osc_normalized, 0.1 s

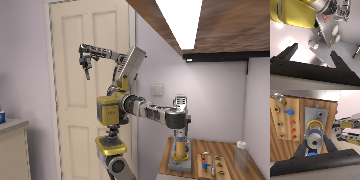R 294 -308 183, 1 0 -100, -92 38 0, 54. L -171 33 558, 2 -64 -76, -1 -77 64, 110. Base. Camera -388 -1147 586, 41 90 -12, 91 -42 -2

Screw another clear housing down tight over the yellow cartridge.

[0.000, 0.000, 0.000, 0.000, 0.000, 0.000, 0.01, 0.000, 0.000, 0.000, 0.000, 0.000, 0.000, -1.00, 0.000, 0.000, 0.000]
